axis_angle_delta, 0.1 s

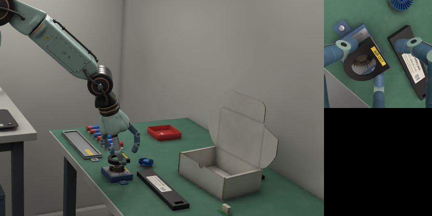R 394 -189 71, 34 -10 -94, 16 -97 16, 60, tips 0 -39 146, 29 17 145, -34 22 146. Base. Camera -679 -1294 683, 71 64 -29, 68 -73 7

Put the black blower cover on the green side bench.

position: 1.7 1.4 0.0; rotation: -0.07 0.52 0.85 1.5; gripper: 4.5; thumb: 0.0 0.4 -0.1; index: 0.0 0.0 0.0; middle: 0.4 -0.6 -0.1
base: 0.0 0.0 0.0
